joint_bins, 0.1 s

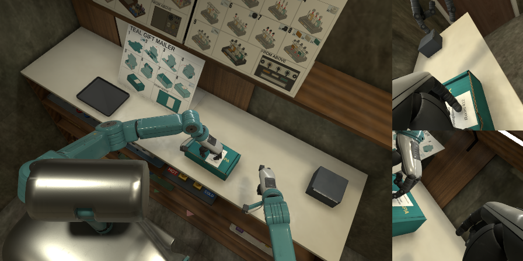R joints 27 55 -26 119 45 -48 18, 521 -242 952, 31 15 -94, 85 41 35, 40, tips 16 9 124, 16 84 125, 6 44 74. L joints 64 10 -62 72 63 -67 -20, 534 -24 879, -2 7 -100, -35 93 7, 19, tips 15 -23 124, 15 -70 125, 7 -44 74. Torso joints 313. Base. Camera 21 -229 1945, 47 25 -85, 54 -84 5

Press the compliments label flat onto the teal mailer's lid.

128 128 128 128 128 128 128 107 128 128 128 128 128 128 128 128 128 128 128 128 128 128 128 128 54 128 128 128 128 128 128 128 128 128 128 128 128 128
